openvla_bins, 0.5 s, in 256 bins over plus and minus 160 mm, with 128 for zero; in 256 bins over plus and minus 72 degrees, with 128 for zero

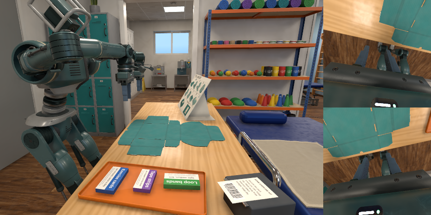R -164 -49 898, 1 97 25, -10 25 -96, 46. L -149 -127 1272, 0 97 25, -10 25 -96, 42. Base. Camera 386, -1 -97 -25

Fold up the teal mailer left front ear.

117 186 86 128 128 128 33 131 181 98 129 128 129 0 128 128 128
